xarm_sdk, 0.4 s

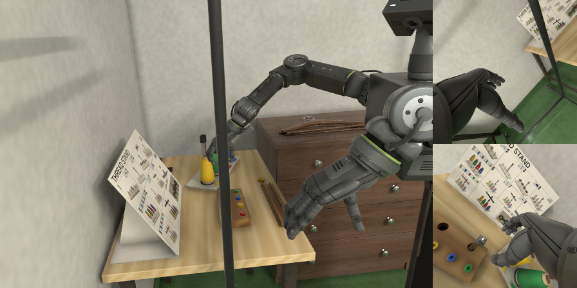R 581 -177 161, 0 0 -100, 98 19 0, 52, tips 12 7 104, 20 71 105, 5 72 105, -8 33 56, -18 33 50. L 370 422 317, 0 0 -100, -100 0 0, 81, tips 13 10 103, 18 -89 104, 3 -90 105, -11 -90 102, -24 -88 86. Base. Camera 476 829 605, 11 -93 -35, -99 -10 -6
right.set_servo_cartesian([580.9, -177.0, 160.5, -179.9, 0.2, 100.9])
right.set_gripper_position(552)
right.move_thumb(12.5, 6.6, 104.4)
right.move_index(19.9, 71.5, 105.1)
right.move_middle(5.3, 71.6, 105.2)
right.move_ring(-8.1, 33.5, 55.5)
right.move_little(-18.2, 32.9, 49.7)
left.set_servo_cartesian([369.6, 422.3, 317.2, 179.9, -0.1, -90.0])
left.set_gripper_position(850)
left.move_thumb(12.6, 10.3, 103.3)
left.move_index(17.7, -89.0, 104.3)
left.move_middle(3.3, -89.5, 105.3)
left.move_ring(-10.6, -90.1, 102.1)
left.move_little(-23.7, -87.9, 85.8)
base.move(0.0, 0.0, 0.0)

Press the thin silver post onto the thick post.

right.set_servo_cartesian([578.6, -148.6, 151.4, -179.9, 0.0, 100.4])
right.set_gripper_position(554)
right.move_thumb(12.5, 6.0, 104.4)
right.move_index(19.9, 71.6, 105.1)
right.move_middle(5.3, 71.7, 105.3)
right.move_ring(-8.1, 33.4, 55.6)
right.move_little(-17.9, 32.9, 48.9)
left.set_servo_cartesian([369.6, 422.2, 317.2, 179.9, -0.1, -90.0])
base.move(0.0, -0.1, 0.0)
